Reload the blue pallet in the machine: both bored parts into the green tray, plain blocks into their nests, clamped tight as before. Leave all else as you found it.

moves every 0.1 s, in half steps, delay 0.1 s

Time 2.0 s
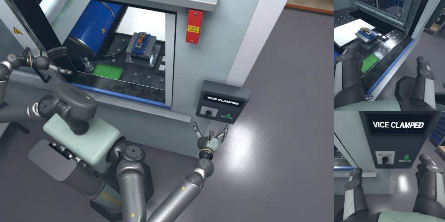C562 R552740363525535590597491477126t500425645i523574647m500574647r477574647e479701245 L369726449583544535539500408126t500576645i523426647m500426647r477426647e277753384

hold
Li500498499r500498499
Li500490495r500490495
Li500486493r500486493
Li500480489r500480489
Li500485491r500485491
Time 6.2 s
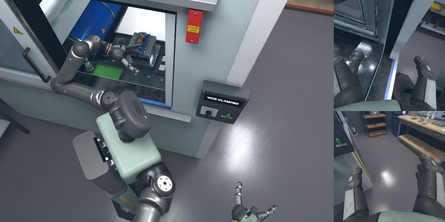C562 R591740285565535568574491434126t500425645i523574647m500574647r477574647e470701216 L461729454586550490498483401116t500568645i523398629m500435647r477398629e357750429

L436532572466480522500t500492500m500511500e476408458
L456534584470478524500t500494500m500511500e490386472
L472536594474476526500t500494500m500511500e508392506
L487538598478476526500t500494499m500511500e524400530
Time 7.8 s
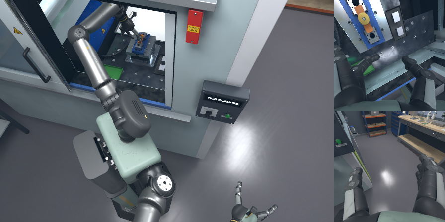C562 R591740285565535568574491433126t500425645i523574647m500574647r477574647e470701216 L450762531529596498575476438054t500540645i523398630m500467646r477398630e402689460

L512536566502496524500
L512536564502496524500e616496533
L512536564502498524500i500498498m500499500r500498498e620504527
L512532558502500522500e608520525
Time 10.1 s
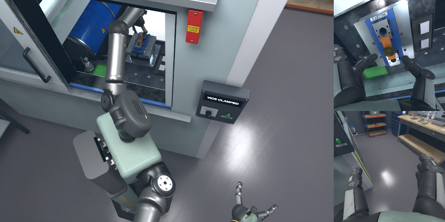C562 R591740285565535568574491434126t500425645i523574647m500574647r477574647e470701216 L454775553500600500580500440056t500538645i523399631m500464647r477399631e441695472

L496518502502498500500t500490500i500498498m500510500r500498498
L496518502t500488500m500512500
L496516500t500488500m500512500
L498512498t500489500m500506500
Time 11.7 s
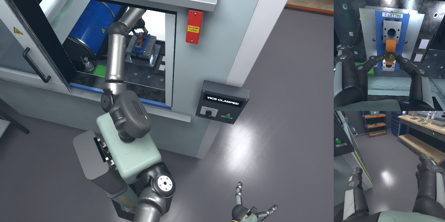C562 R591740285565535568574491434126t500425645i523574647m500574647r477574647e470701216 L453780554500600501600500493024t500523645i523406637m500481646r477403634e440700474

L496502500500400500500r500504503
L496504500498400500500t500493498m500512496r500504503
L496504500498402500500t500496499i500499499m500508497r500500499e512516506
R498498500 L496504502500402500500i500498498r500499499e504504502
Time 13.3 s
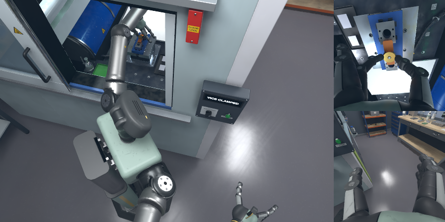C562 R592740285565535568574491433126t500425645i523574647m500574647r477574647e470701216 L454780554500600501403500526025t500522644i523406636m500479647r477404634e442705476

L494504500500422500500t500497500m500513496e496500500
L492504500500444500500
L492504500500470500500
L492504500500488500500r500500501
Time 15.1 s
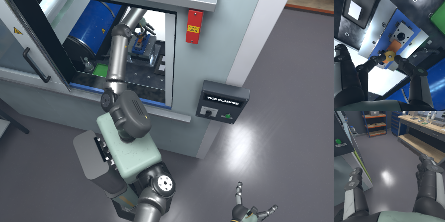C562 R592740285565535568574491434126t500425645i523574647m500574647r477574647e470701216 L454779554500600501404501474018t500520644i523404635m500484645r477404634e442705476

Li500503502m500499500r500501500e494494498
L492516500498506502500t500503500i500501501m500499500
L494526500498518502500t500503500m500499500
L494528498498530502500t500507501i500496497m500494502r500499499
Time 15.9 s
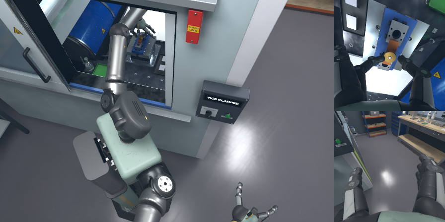C562 R592740284565535568574492434126t500425645i523574647m500574647r477574647e471701216 L453782554500600501401500515044t500534645i523402634m500472645r477402632e439702475

L498500500502594502500t500502500m500494501r500498499
L498494496502594502500m500504499r500498499
L498494494500596500500m500508499r500497498
L500496496500594500500i500498498m500506499
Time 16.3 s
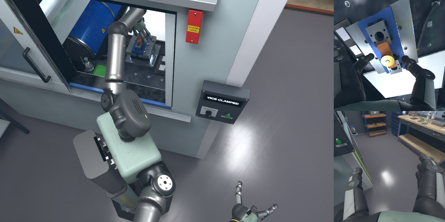C562 R591740285565535568574491434126t500425645i523574647m500574647r477574647e470701216 L453784555500600501429499571062t500538645i523402633m500458647r477399631e439698474

L500500498502594500500m500503500r500499499
L498498498502592500500i500498498
L498498498500594500500
L498498498500592500500
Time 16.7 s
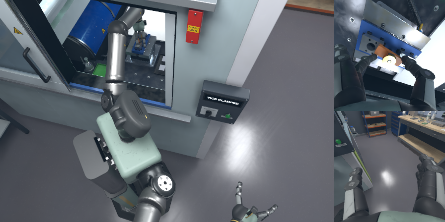C562 R591740285565535568574491434126t500425645i523574647m500574647r477574647e470701216 L453783554500600501503499600057t500538645i523404635m500464646r477398629e441694471

L498498498502594500500
L498498498502594500500
L498498498500594500500
L498500498500580500500
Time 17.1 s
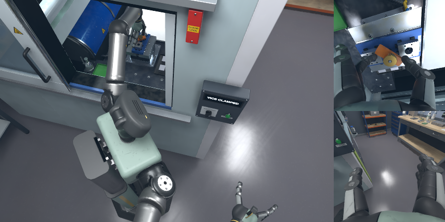C562 R591740285565535568574491434126t500425645i523574647m500574647r477574647e470701216 L453783554500600501568500573056t500538645i523405635m500464647r477397629e443692470

L498500498500562500500
L500498498500546500500
L500498498500532500500
L498490498502516500500
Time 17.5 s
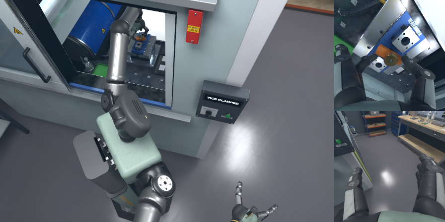C562 R591740285565535568574491434126t500425645i523574647m500574647r477574647e470701216 L453783554499600500592500540056t500538645i523405635m500464647r477397629e444692470

L498476498502498498500
L498472496500478498500
L498476498500460500500
L498482498500438500500
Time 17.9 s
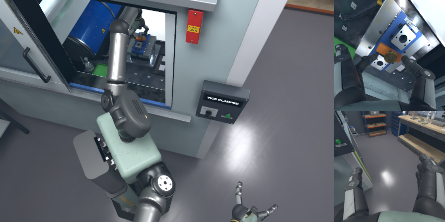C562 R591740285565535568574491434126t500425645i523574647m500574647r477574647e470701216 L453780554500600501592500539056t500538645i523405635m500464647r477397629e443690469

L498488496502416498500
L498492490504400494500
L496494484506396490500
L494496478510396486500e438480488
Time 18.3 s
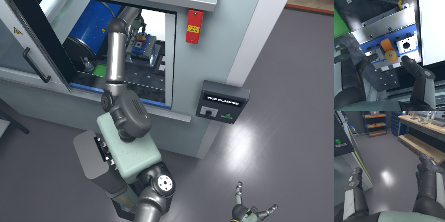C562 R592740285565535568574491434126t500425645i523574647m500574647r477574647e470701216 L453777553502600504545496589056t500538645i523405635m500464647r477397629e437687467

L492498476512396484500
L492500474510398478500
L492504472510398474500
L492506472508398470500
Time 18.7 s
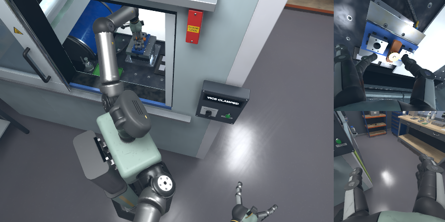C562 R591740285565535568574491434126t500425645i523574647m500574647r477574647e470701216 L451778549509598517467487593056t500538645i523405635m500464647r477397629e417685463

L492506474506400466500
L494508476504412466500e414532484
L496510478502426468500e430530484
L496512482500444476500e450524488
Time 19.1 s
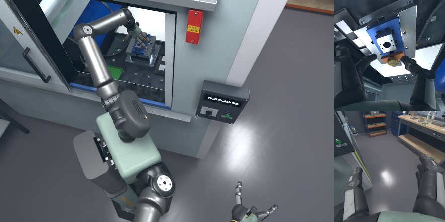C562 R591740285565535568574491434126t500425645i523574647m500574647r477574647e471701216 L450779544515594530416497554056t500538645i523405635m500464647r477397629e400690460

L498514488500462482500
L498510494500478490500
L498504496500490496500
hold
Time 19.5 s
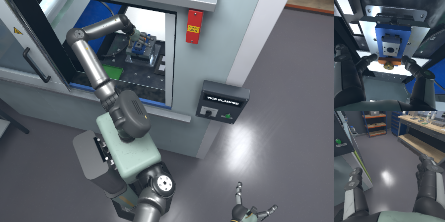C562 R591740285565535568574491434126t500425645i523574647m500574647r477574647e471701216 L450782542518592536403509524056t500538645i523405635m500464647r477397629e392695459

hold
hold
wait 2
L500512498498500500500t500498500i500493494m500502500
L500524496t500495500m500506500
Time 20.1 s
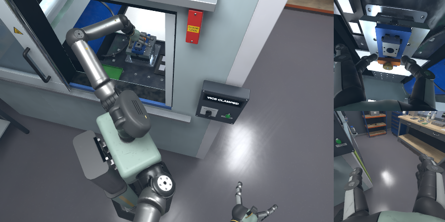C562 R591740285565535568574491434126t500425645i523574647m500574647r477574647e471701216 L450784542518592535403510524056t500538645i523404635m500464647r477397629e392696459

L500528496t500491500m500509500
L502524498t500489500m500511500
L500518498t500496500m500506499
L498514498t500483496i500500499m500525492r500504504
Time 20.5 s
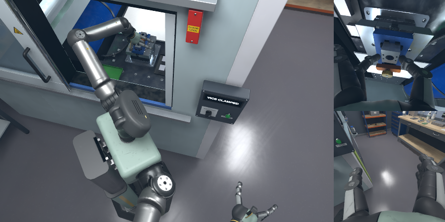C562 R591740285565535568574491434126t500425645i523574647m500574647r477574647e471701216 L450789541518592535403510524038t500529645i523400631m500474647r477397629e392698460

Lt500494499i500498498m500510498r500501501
Lt500479493i500500499m500530488r500505504
Lt500466485i500502501m500547473r500505504
L500498498t500463482i500505504m500551467r500506505
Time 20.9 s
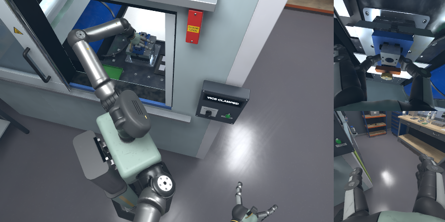C562 R591740285565535568574491433126t500425645i523574647m500574647r477574647e471701216 L450790541518592535403510524034t500528644i523403634m500476646r477402633e392698461

L498480494t500464483i500505504m500549469r500504503
L492460488500496500500t500466485i500503502m500547472r500503502
L476464466500484500500t500468486i500502501m500546474r500503502
L464480446500472500500t500469486i500502501m500544475r500504502
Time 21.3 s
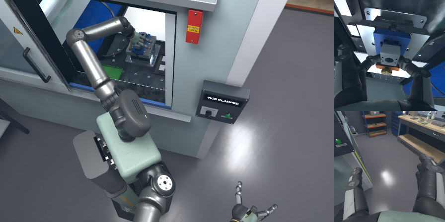C562 R591740285565535568574491434126t500425645i523574647m500574647r477574647e471701216 L449785540517592536403510521033t500527644i523409639m500476646r477409638e392696459

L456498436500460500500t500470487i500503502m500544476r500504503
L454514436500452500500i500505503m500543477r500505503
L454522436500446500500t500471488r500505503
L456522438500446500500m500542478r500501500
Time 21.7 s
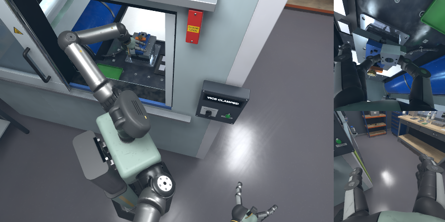C562 R591740285565535568574491434126t500425645i523574647m500574647r477574647e471701216 L439786526505592539401510489033t500527644i523413641m500476646r477413641e385692451

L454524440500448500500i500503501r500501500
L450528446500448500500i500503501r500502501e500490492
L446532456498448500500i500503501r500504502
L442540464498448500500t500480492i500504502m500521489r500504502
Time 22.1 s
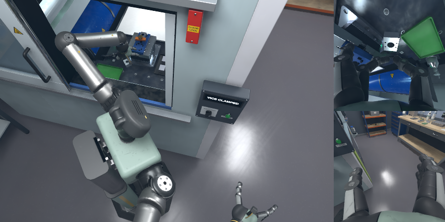C562 R591740285565535568574491433126t500425645i523574647m500574647r477574647e471701216 L428792514489591539413510451000t500512640i523418643m500501636r477416642e384691448

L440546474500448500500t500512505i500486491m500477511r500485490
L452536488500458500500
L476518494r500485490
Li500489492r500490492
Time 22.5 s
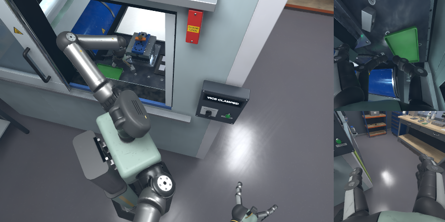C562 R591740285565535568574491434126t500425645i523574647m500574647r477574647e471701216 L416801509477592533435510425021t500521644i523406636m500481646r477404634e384692450

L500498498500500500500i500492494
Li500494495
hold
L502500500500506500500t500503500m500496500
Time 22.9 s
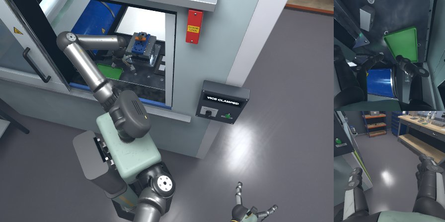C562 R591740285565535568574491434126t500425645i523574647m500574647r477574647e471701216 L416801509477592533435510425028t500524645i523399630m500478647r477398630e384692450

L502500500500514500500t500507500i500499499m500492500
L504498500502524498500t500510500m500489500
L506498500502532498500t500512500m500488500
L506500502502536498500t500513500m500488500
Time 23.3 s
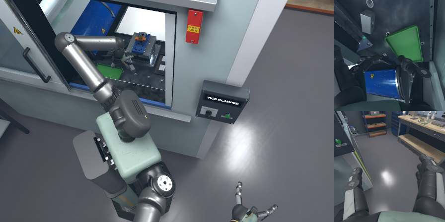C562 R591740285565535568574491434126t500425645i523574647m500574647r477574647e471701216 L417801509482592536425511434043t500531645i523398629m500470647r477398630e383692448

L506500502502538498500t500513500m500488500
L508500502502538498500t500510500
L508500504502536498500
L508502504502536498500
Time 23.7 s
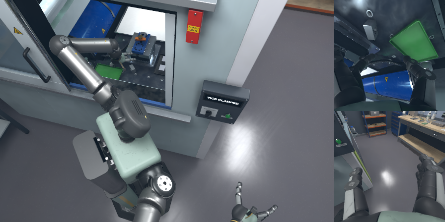C562 R591740285565535568574491434126t500425645i523574647m500574647r477574647e471701216 L419801510494591540410512458068t500543645i523398629m500458647r477398629e379691443

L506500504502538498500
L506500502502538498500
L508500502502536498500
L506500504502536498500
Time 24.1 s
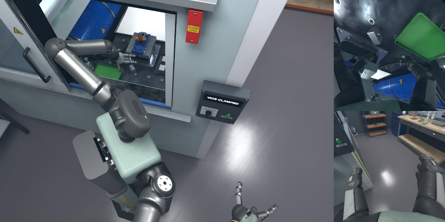C562 R591740285565535568574491434126t500425645i523574647m500574647r477574647e471701216 L421802511506591541402514486071t500545645i523398629m500457647r477398629e375691438

L506502504502536498500
L508502504502538498500
L508502504502538498500
L508502504504538496500
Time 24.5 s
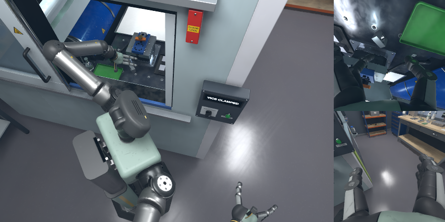C562 R591740285565535568574491434126t500425645i523574647m500574647r477574647e471701216 L423802512519590539402515514071t500545645i523398629m500457647r477398629e373692436

L508502504504536496500
L508502504506536496500
L508504504506536494500
L508506504508536492500
